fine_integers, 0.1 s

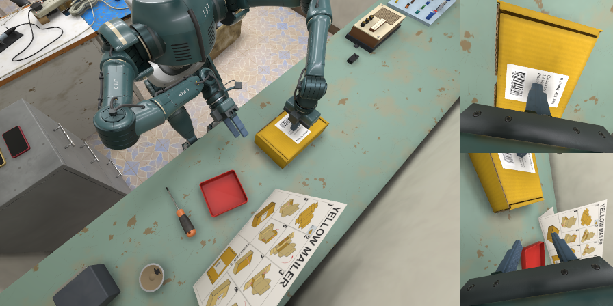R 446 -82 938, 83 1 -56, 56 -1 83, 60. L 541 107 886, 2 -1 -100, 100 0 2, 0. Base. Camera 693 -333 1576, -31 25 -92, 66 75 -2
44575,-8231,93835,16412,16373,8766,6024,54073,10689,88636,22085,22033,197,0,0,0,0

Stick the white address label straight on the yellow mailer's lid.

44600,-8137,93815,16402,16342,8753,6024,52913,10685,89353,22091,22021,156,0,5,14,-1
